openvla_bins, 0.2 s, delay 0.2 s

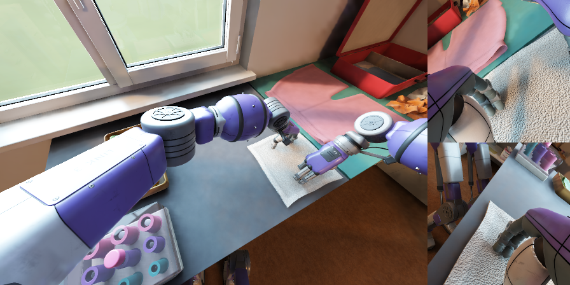R 330 117 502, -1 57 82, -92 31 -23, 52, tips 15 13 124, 24 80 125, 7 81 125, -10 40 66. L 272 5 579, 1 57 82, -92 33 -21, 51, tips 15 -14 124, 23 -80 125, 6 -80 125, -10 -40 66. Base. Head 0 55. Camera 494, 0 -57 -82

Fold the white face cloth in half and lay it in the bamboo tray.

128 128 128 128 128 128 93 128 131 128 128 125 128 128 125 128 128 128 128 128 128 128 128 128 128 87 127 125 128 128 131 128 128 131 128 128 128 128 128 128 128 128 128
